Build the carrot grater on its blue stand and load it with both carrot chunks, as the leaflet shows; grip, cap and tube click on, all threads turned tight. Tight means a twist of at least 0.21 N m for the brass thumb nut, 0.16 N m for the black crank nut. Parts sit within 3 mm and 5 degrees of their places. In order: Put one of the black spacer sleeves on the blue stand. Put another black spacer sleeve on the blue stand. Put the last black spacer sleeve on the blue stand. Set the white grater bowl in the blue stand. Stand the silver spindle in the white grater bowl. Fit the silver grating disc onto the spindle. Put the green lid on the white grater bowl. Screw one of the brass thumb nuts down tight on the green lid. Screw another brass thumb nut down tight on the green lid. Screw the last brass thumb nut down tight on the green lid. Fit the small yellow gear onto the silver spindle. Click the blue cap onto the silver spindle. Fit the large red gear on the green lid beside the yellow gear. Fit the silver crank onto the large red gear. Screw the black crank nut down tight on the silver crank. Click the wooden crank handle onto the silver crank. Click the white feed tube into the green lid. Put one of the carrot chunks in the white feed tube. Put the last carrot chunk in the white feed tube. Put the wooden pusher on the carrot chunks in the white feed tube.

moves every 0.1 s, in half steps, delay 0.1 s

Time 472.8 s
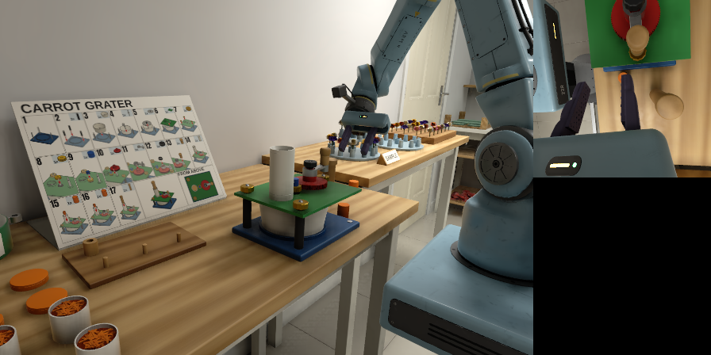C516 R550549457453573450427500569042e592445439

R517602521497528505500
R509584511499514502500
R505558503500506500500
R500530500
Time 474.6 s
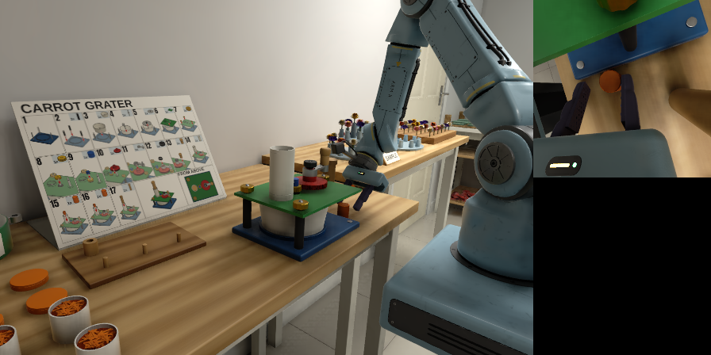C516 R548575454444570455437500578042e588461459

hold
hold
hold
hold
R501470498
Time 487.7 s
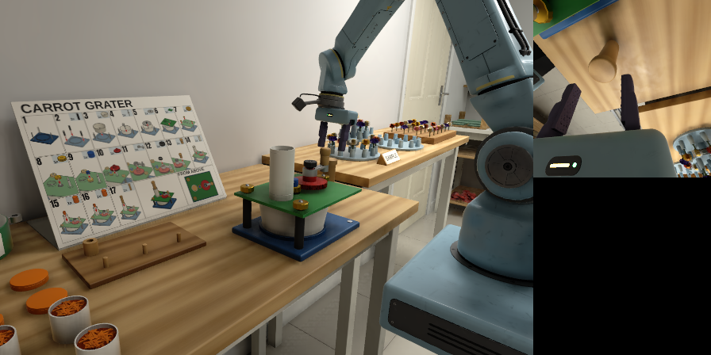C516 R541548480487599489438500578055e579445432

hold
hold
hold
hold
R501524491
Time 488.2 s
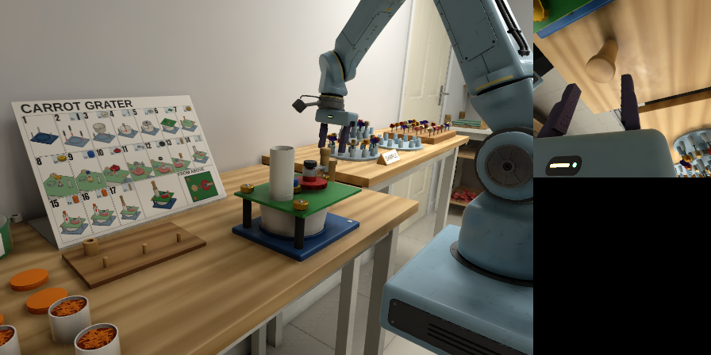C516 R541548480487599489438500578055e579445432

R501546484
R500548486
R499538490
R499520494
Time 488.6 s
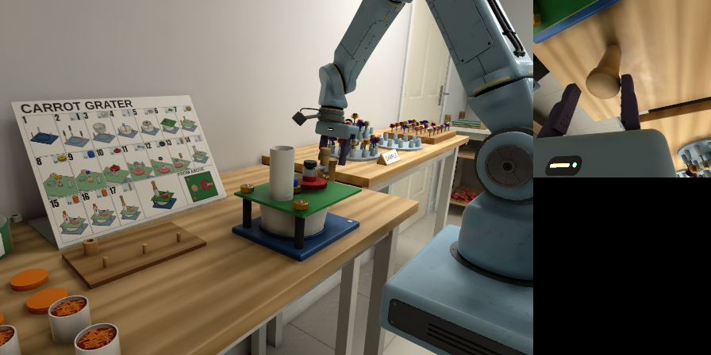C516 R541557477487598489438500578055e577447435

hold
R500500500
R500500500499500502476
hold
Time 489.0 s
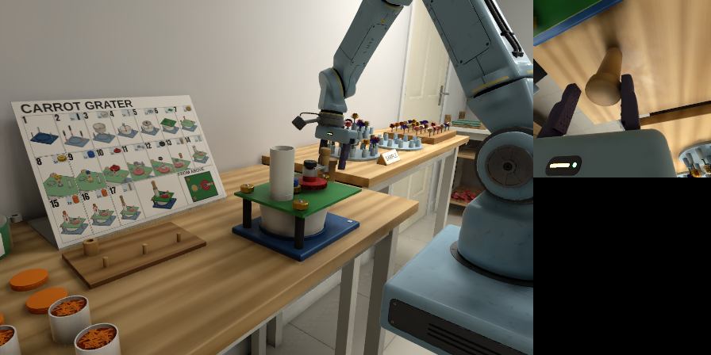C516 R540558477486598489438500578052e576447435

R501500498500500500500
hold
hold
hold
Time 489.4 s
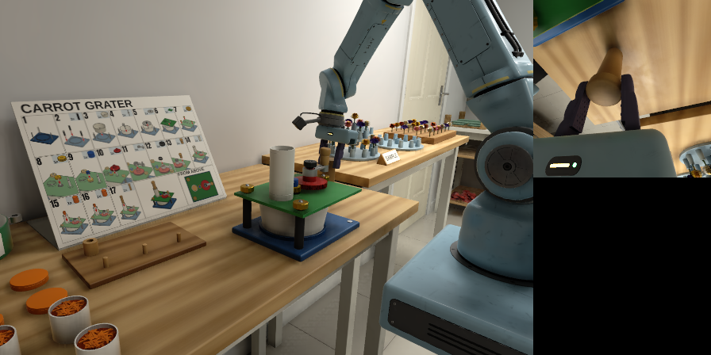C516 R541558477486598489438500578038e577447435

hold
R502500501500500500490
hold
R500500500
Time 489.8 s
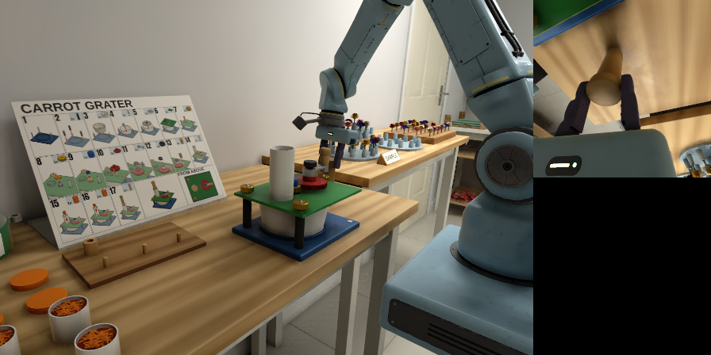C516 R541558477486598489437500578038e577447435

hold
hold
hold
R498468499
R496434495
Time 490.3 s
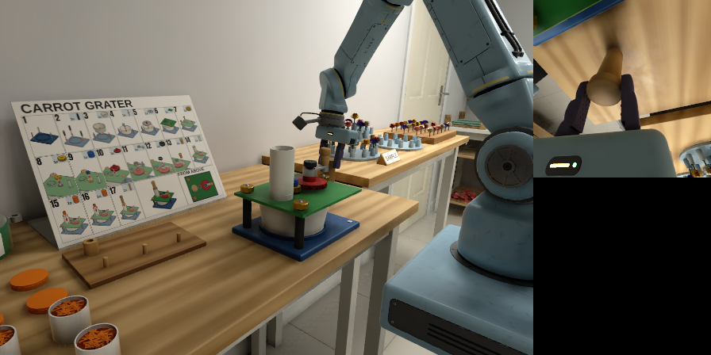C516 R541557477486598489438500578038e577446434

R493404486
R489386481
R483374472
R477378463
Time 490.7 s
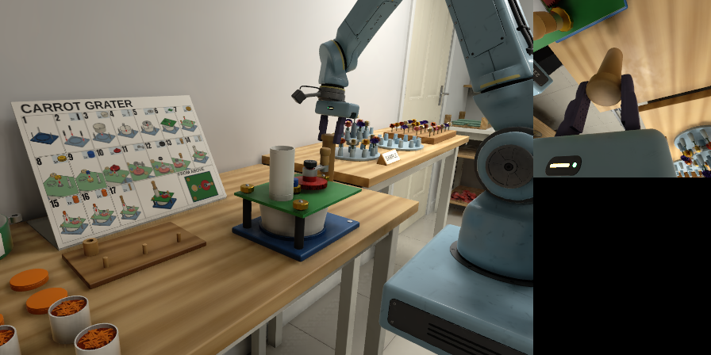C516 R539535474486598489437500578038e584439420

R468384452
R462392438
R454412425
R446430413
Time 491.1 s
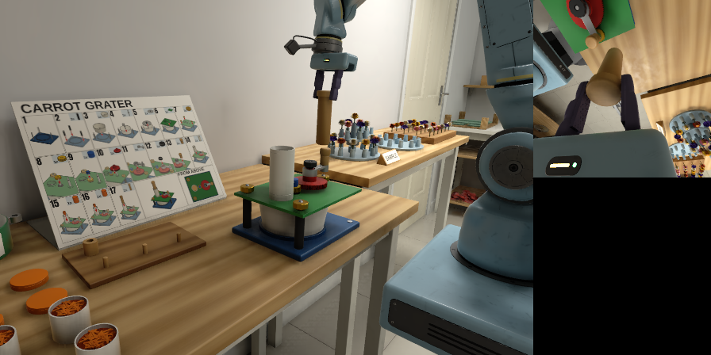C516 R532511462486598489438500578038e590435408

R436454399499502502500
R435480396
R435504396
R439520401500500500500
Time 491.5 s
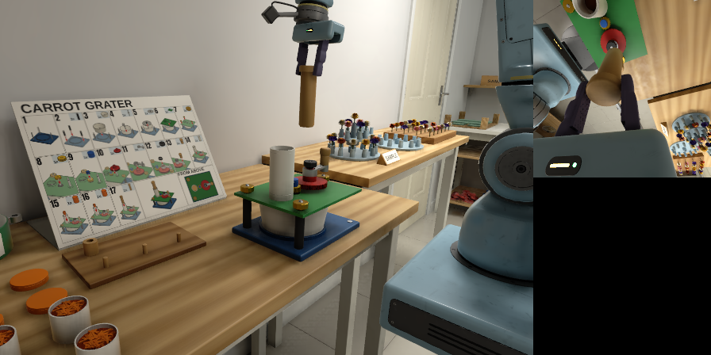C516 R518502440486598489438500579038e591434401

R452528422
R466526446
R486514474
R496504492
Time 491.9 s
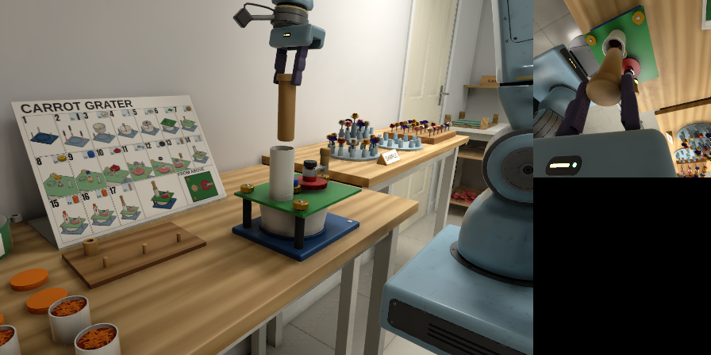C516 R508508425486598489438500579038e588434400

hold
hold
R499520502
R498540503
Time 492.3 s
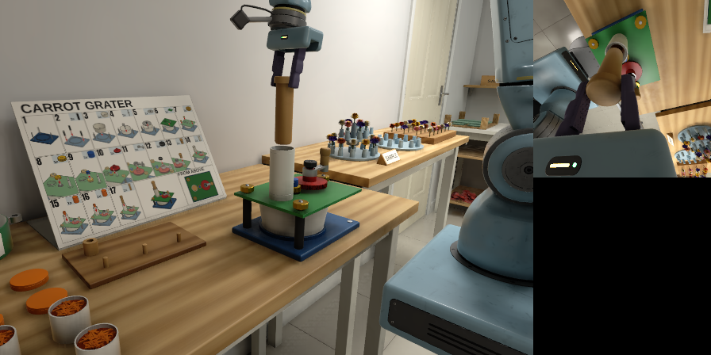C516 R508508425486598489438500579038e587434400

R498548503
R499548502
R500538500
R500526500500500500513
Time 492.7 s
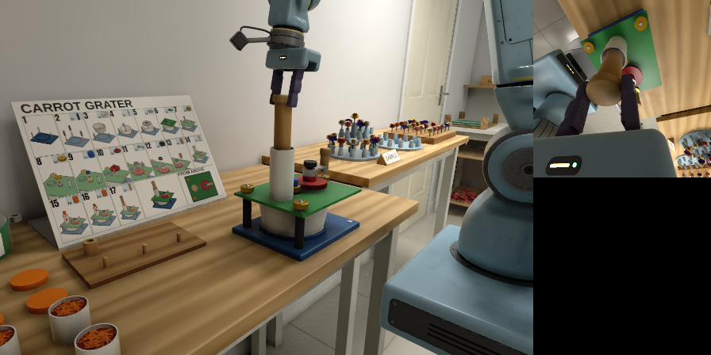C516 R507519425486598489438500579038e583435402

R500512500
R499504502
hold
hold
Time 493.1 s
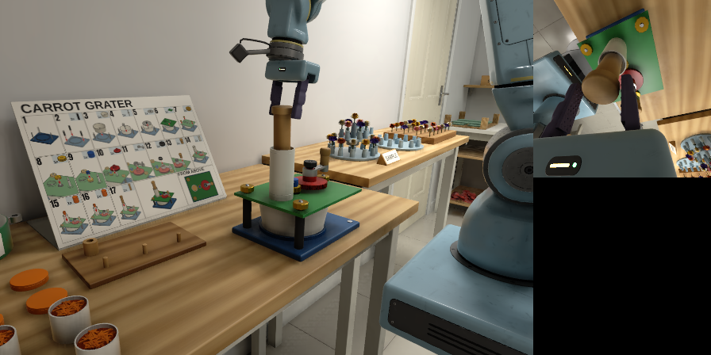C516 R507521426486598489438500579051e583435403

hold
R502476504
R504450508
R504430508
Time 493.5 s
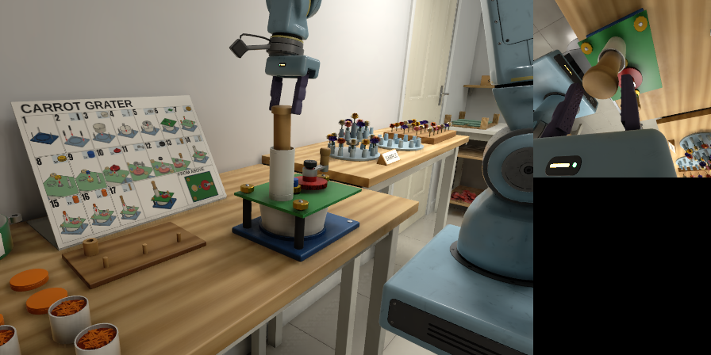C516 R508516426486598489438500579051e585435402

R504422505
R503430502
R502448501
R499472502
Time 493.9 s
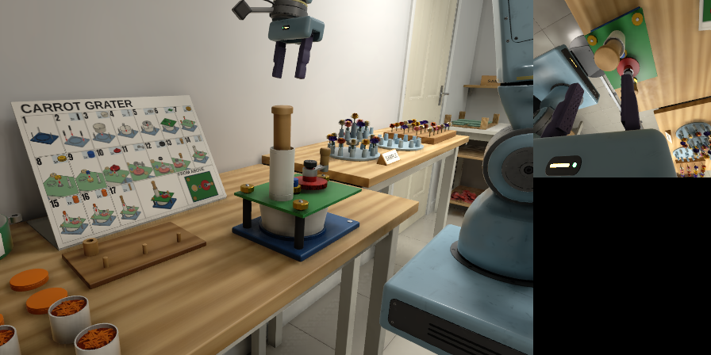C516 R509501427486598489438500579051e589434400

hold
hold
hold
hold
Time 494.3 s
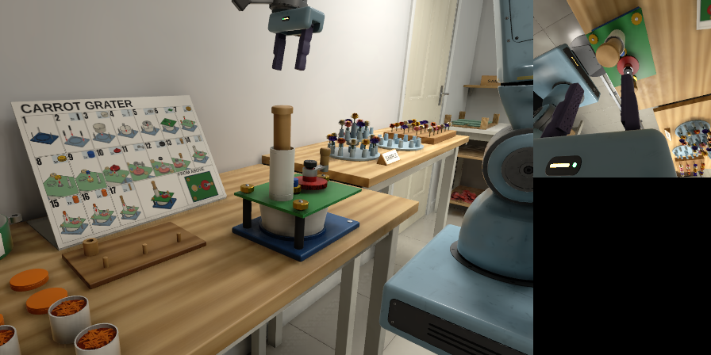C516 R508500427486598489438500579051e589434400

hold
hold
hold
hold
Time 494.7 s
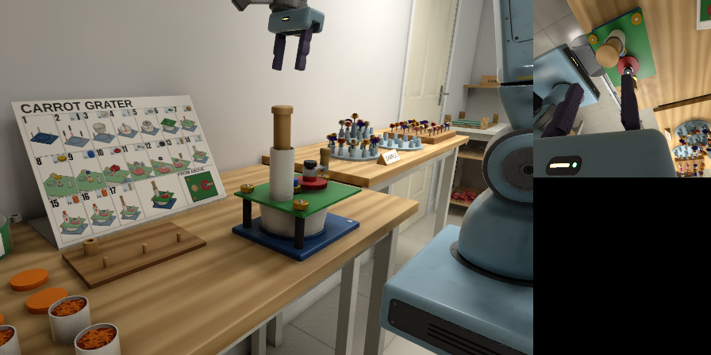C516 R508500427486598489438500579051e589434400

hold
hold
hold
hold
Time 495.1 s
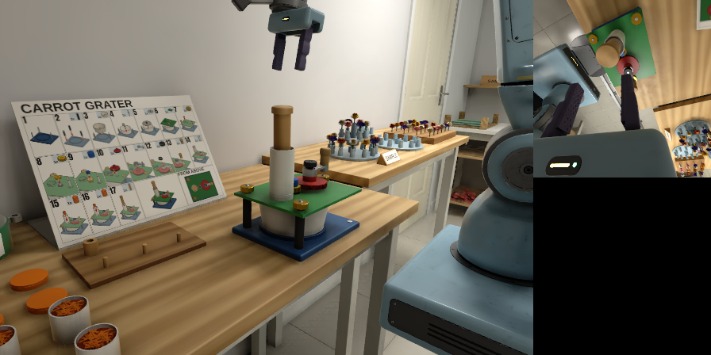C516 R508500427486598489438500579051e589434400

done
